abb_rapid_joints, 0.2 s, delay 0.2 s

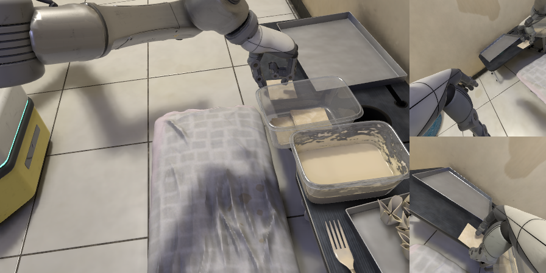R joints 84 23 -96 55 60 -48 71, 873 -65 264, 4 -1 -100, 100 -4 4, 17, tips 15 28 134, 16 76 136, 7 47 80, -11 43 71. L joints 42 53 -25 123 46 -98 52, 632 282 406, 0 0 -100, -100 0 0, 104, tips 9 10 133, 25 -112 135, 6 -113 135, -11 -113 131. Torso joints 79. Camera 700 -639 750, 1 67 -74, 99 -11 -8
T_ROB_R: MoveAbsJ [83.8,23.2,-95.9,55.3,60.1,-47.9,71.0], vmax, fine, tool0;
T_ROB_R: g_MoveTo 17.5;
T_ROB_R: Set_thumb [14.8,27.8,134.1];
T_ROB_R: Set_index [16.3,75.6,136.0];
T_ROB_R: Set_middle [7.0,47.3,80.1];
T_ROB_R: Set_ring [-10.7,43.5,71.3];
T_ROB_L: MoveAbsJ [42.2,52.8,-24.7,123.4,46.2,-98.2,52.2], vmax, fine, tool0;
T_ROB_L: g_MoveTo 103.7;
T_ROB_L: Set_thumb [8.8,10.0,133.1];
T_ROB_L: Set_index [24.9,-112.4,134.9];
T_ROB_L: Set_middle [6.5,-112.6,135.3];
T_ROB_L: Set_ring [-11.3,-113.1,131.3];
Set_torso [79.1];

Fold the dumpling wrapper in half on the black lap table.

T_ROB_R: MoveAbsJ [79.7,26.3,-97.9,65.1,33.6,-50.7,95.6], vmax, fine, tool0;
T_ROB_R: g_MoveTo 22.9;
T_ROB_R: Set_thumb [14.0,23.6,134.2];
T_ROB_R: Set_index [16.3,77.7,135.5];
T_ROB_R: Set_middle [6.9,47.3,80.2];
T_ROB_R: Set_ring [-10.7,43.7,71.0];
T_ROB_L: MoveAbsJ [42.3,52.8,-24.8,123.4,46.2,-98.2,52.2], vmax, fine, tool0;
